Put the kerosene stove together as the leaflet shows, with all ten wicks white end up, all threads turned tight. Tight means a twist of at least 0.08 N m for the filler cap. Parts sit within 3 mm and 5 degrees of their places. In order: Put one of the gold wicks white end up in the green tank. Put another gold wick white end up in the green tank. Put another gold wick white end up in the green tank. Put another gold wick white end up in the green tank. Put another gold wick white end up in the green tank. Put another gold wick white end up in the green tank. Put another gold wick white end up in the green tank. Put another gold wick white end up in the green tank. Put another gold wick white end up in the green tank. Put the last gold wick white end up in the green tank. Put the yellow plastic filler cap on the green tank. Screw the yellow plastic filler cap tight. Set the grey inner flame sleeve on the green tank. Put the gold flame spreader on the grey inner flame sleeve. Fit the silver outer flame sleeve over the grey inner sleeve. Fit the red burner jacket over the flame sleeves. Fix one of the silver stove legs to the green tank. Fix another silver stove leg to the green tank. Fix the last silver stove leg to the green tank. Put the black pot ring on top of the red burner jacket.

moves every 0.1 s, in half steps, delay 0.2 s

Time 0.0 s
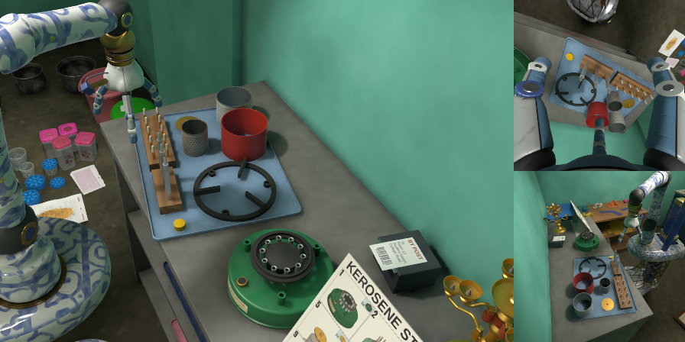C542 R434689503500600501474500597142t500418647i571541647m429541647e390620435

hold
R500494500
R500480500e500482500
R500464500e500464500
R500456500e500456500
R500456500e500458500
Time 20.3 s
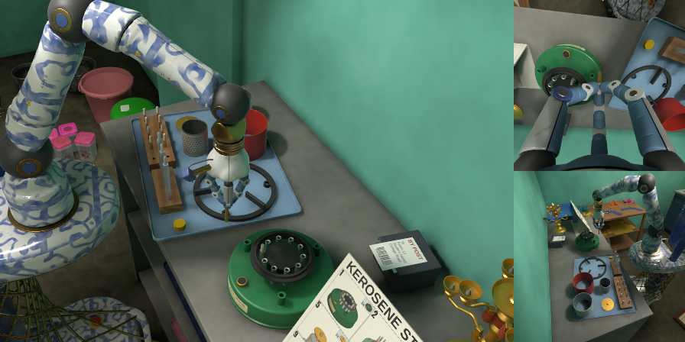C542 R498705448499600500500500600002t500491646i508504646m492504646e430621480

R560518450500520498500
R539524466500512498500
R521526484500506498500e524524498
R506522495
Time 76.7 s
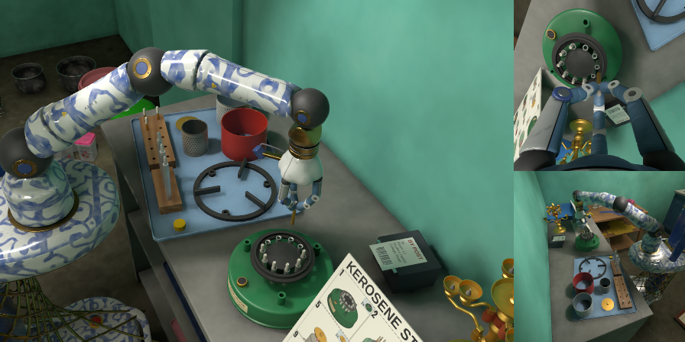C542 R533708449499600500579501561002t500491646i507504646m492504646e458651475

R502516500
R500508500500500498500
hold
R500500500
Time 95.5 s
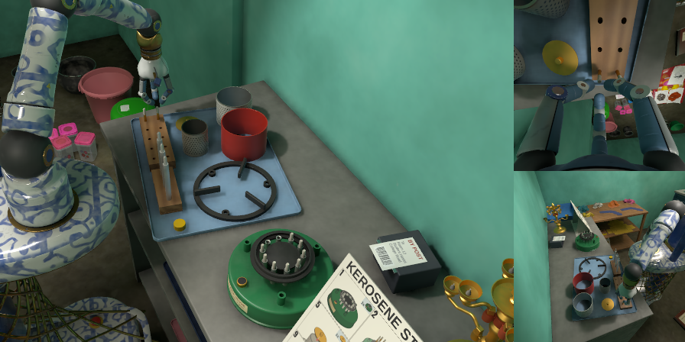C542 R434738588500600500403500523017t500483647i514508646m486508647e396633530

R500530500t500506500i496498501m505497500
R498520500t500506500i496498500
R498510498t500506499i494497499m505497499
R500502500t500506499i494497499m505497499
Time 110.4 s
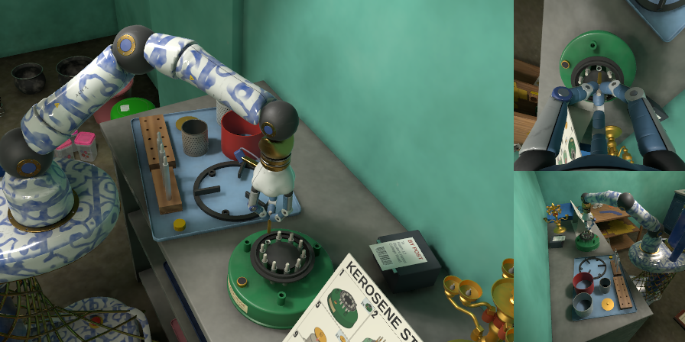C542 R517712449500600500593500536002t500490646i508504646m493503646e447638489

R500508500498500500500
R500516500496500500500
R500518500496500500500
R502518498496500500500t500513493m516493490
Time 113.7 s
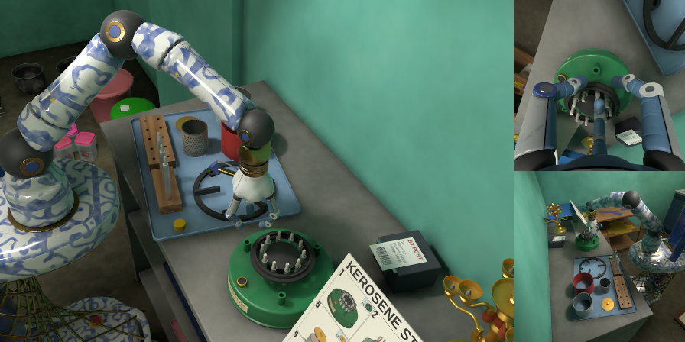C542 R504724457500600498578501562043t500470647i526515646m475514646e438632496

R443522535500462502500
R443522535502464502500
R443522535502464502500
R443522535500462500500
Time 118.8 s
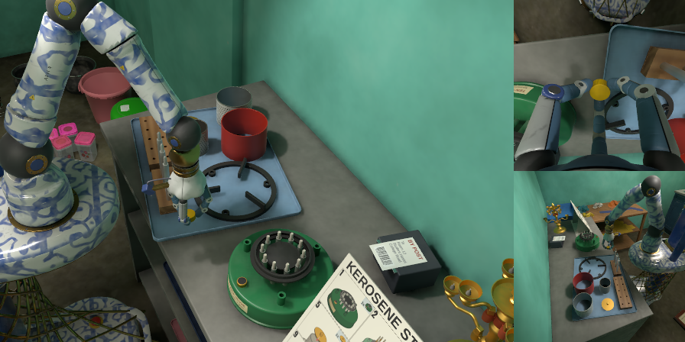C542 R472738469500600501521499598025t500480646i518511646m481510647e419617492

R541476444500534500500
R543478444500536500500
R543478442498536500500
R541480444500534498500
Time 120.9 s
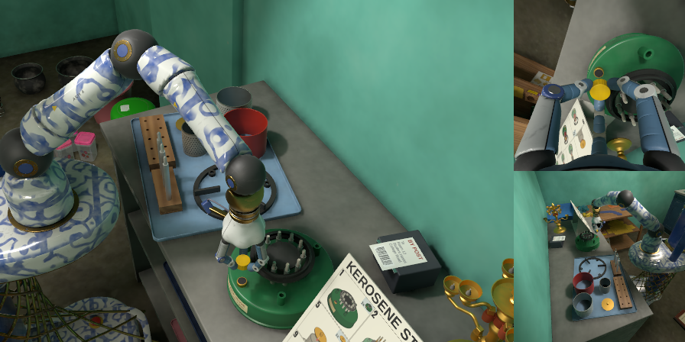C542 R502728429500600500589500546025t500481646i519511647m482510647e447637482

R498530500496500498500e509512511
R500532500e509512505
R500534500e510512499
R500534500e510514499
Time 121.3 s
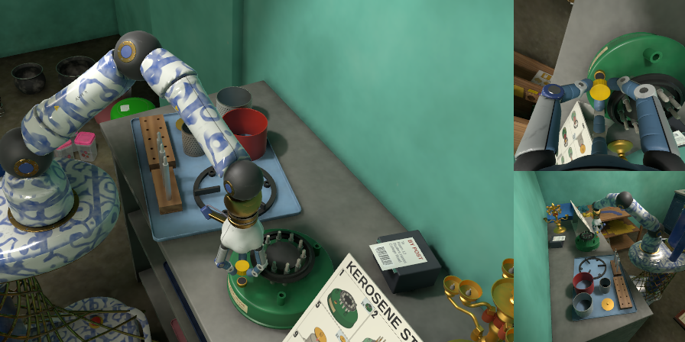C542 R502736429501600498589500545025t500481646i519511647m482510647e449639483

R500528500e508512499
R500522498e506508499
R500518498e506506499
R500514500e504506500
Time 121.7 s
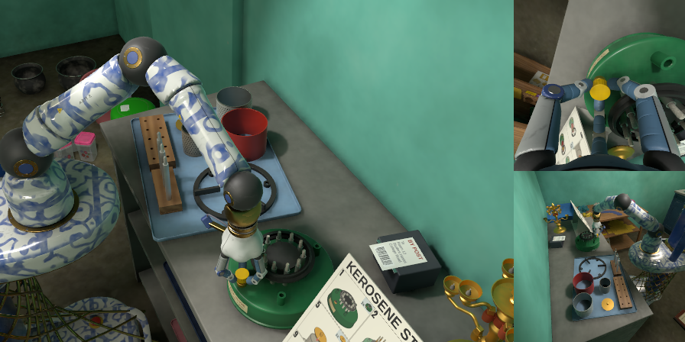C542 R502741429501600498589500545025t500481646i519511647m482510647e451642483

R500510500e502504500
R498506500t500507497i492495497m510494495e502502500
R500504500t500502499i497498499m503498499
Rt500499500i501500500m499500500
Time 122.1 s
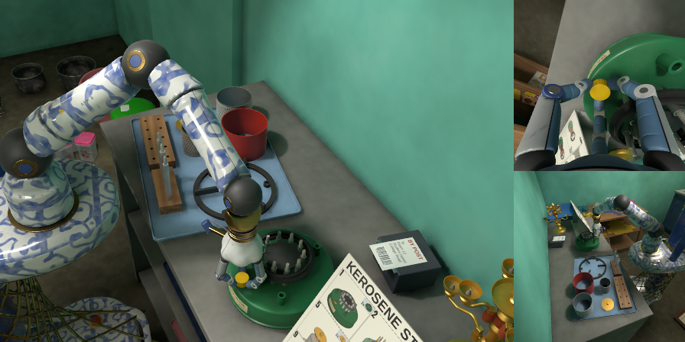C542 R502744429501600498589500545025t500481646i519511647m481511647e452643482

Rt500499500i501501500m499501500
Rt500498500i502501500m499501500
Rt500498500i502501500m498501500
Rt500494500i505503500m495503500
Rt500493500m495503500
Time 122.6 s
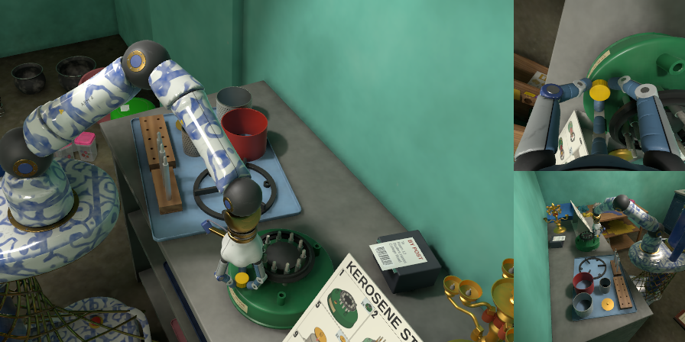C542 R502744429501600498589500545030t500478646i521512647m480512647e452643482

hold
hold
hold
hold
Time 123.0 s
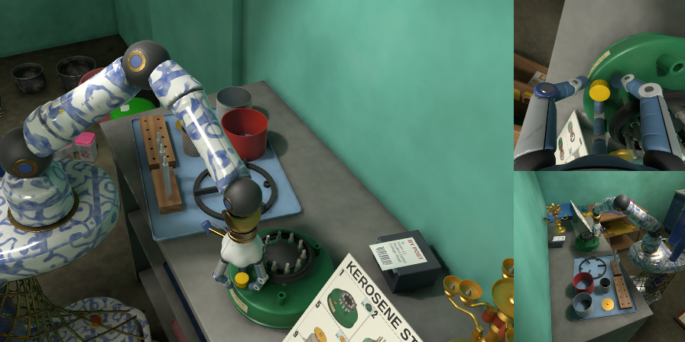C542 R502744429501600498589500545042t500471646i525515647m474515647e452643482

R496500496507484491500
R493500493515468485500
R491498489518460482500
R493498491518458480500
R493498493518460480500e487484443
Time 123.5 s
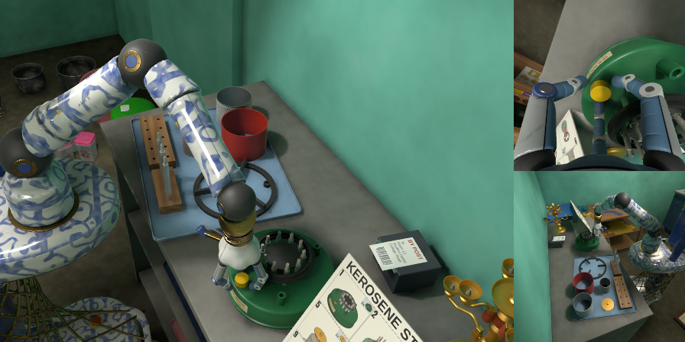C542 R501744428508599506581490558042t500471646i525515647m474515647e450638474

R495498490517464484500t500502501i497498500m504498500
R497500494509470491500t500504501i495497500m505497500
R500500496504478498500t500505500m505497500
R498498502502510500500t500503499i497498499m504498499
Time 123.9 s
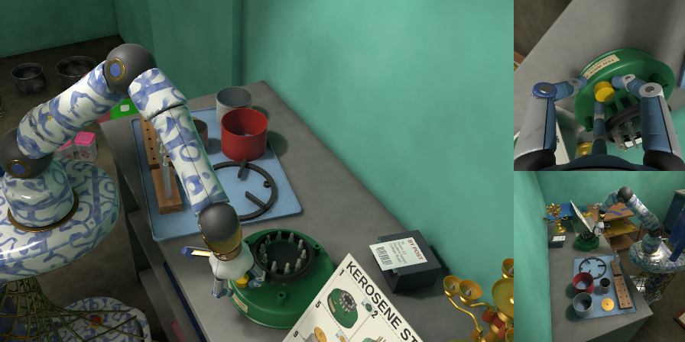C542 R500744426517596522557473578038t500473647i523513647m477513647e448636464

R496500504500548500500t500505497i494496497m508496496
R493500509498580500500t500502500i498499500m503499499
R491500513500600500500e483480558
R493498513500602500500t500499501i498501500m503499499e486488566
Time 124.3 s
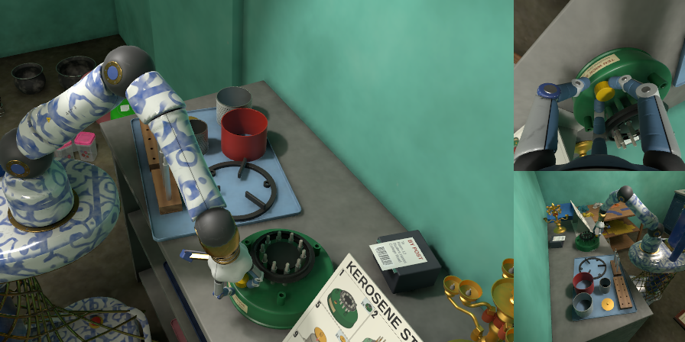C542 R500744427521596519571472564031t500478645i521511646m478512647e446634467

R497498512500590500500t500496500i501503500m501500499e490494563
R499500508498560500500t500494500i504504500m498502499
R498500504498530500500i504505499
Ri503502500
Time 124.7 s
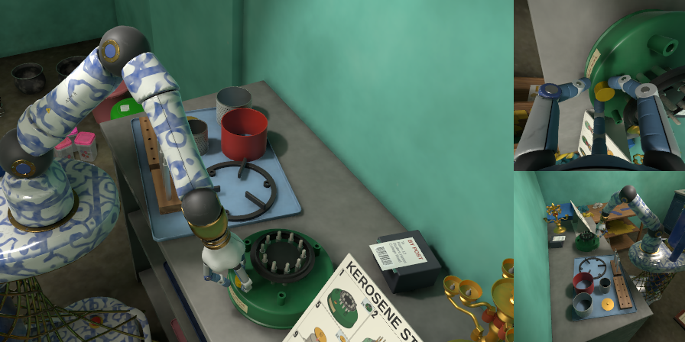C542 R499744429528596501596472503035t500475646i522512647m477513647e444632479

R500500500500492502500t500499500
R502500496500462502500m499500500
R501500492502434500500i500499500
R503498486502412500500e511506441
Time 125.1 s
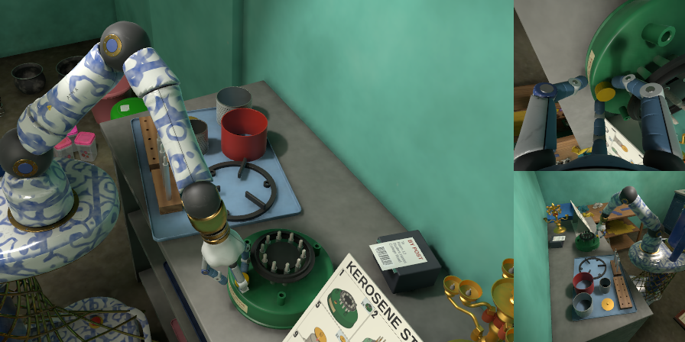C542 R499744429527596500596473502042t500471647i525515647m475515646e444632478

R505500486500402500500e517518444
R507500489500408500500e518520450
R507500493502422500500t500503500i497499500m502499500e514520461
R504500496502448500500t500505500i495498500m504498500
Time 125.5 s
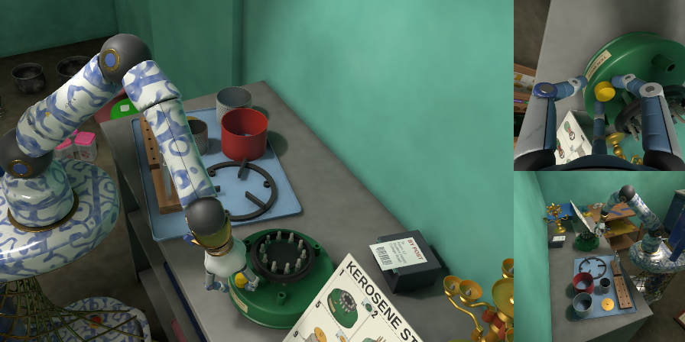C542 R500744427521596517575473560042t500471647i526515647m475515647e447635466

Rt500505500i495497500
R498498502500518500500t500501500i499499500m501499500
R495500507500550500500t500502499i496497498m505497498
R493500509498580500500t500506498i491495496m509494496
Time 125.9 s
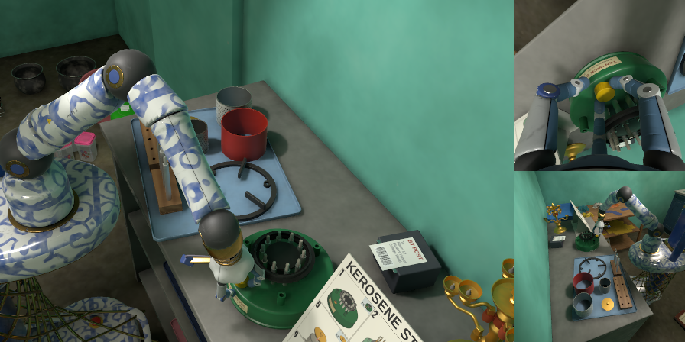C542 R500744426516596523555472579034t500476646i522512647m477513647e448636463

R493500511498600500500t500509496i487493494m514492494e483480558
R493498513500602500500e488488565
R495498511500590500500i489496495e492494563
R495498507498560500500t500498501i493499497m509495496
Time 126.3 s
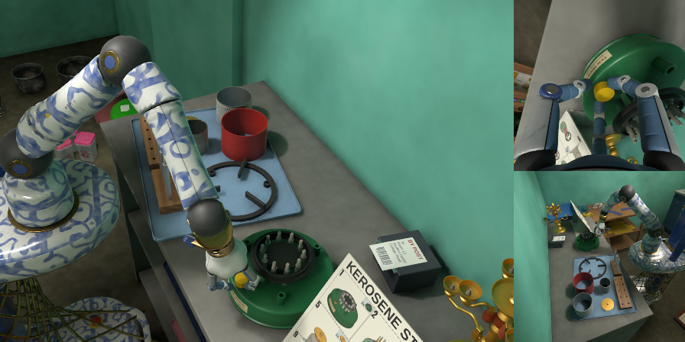C542 R500744428526596509591473532027t500483644i519509645m478512646e444632474

R496498504498532500500t500491503i500503500m502499499
R496498500500510500500t500487504i505506501m498501500
R498498498500492500500i505506501m497502500
R500498496500462502500i505505501m497502500
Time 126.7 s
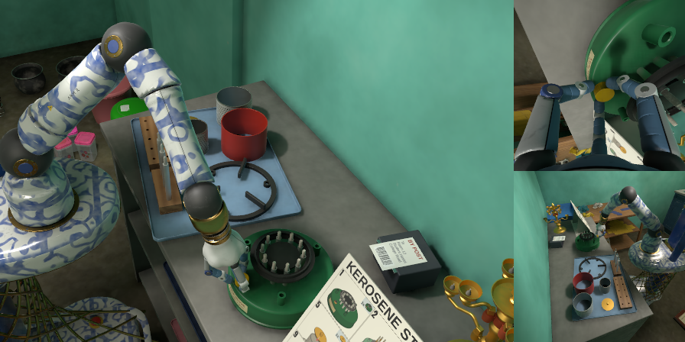C542 R499744429527596498596472495031t500479645i521510646m477513646e444632480

R501500492500434502500i502502500m498501500
R505500488502412500500i501500500e511508443
R507500487502402500500e517516442
R507500489500408500500e518520450
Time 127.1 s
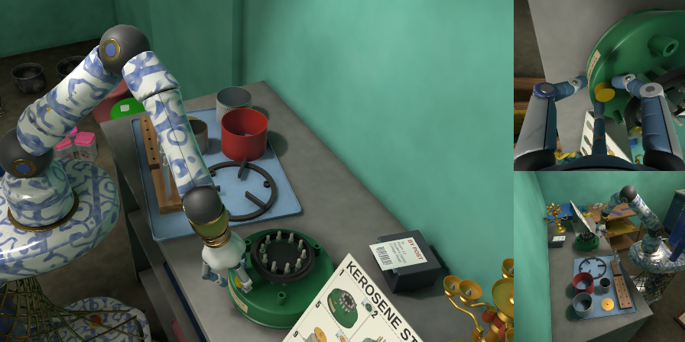C542 R499744428526596508592473529042t500471647i525515646m474515646e445633472

R505500491500422500500t500503500i498499500m502499500e514520461
R504500496502448500500t500505500i496498500m504498500e510514475
R502500498502474500500t500505500
Ri496498500m504498500
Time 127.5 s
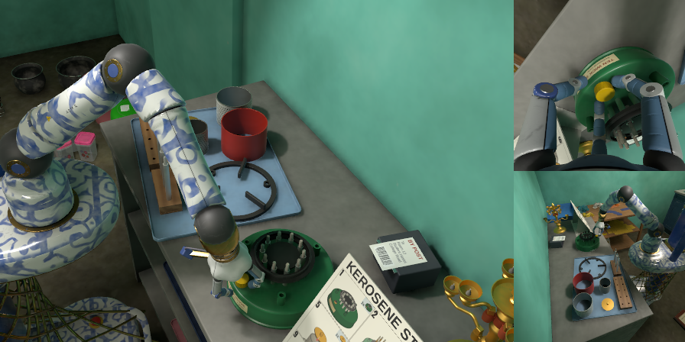C542 R500744426516596522557473578040t500473647i525514646m475514646e448636463

Rt500502499i498499499m503498499
Rt500505498i494497497m507496497
Rt500508496i490494495m512493494
R500498500500504500500t500508497i489494495m513493494
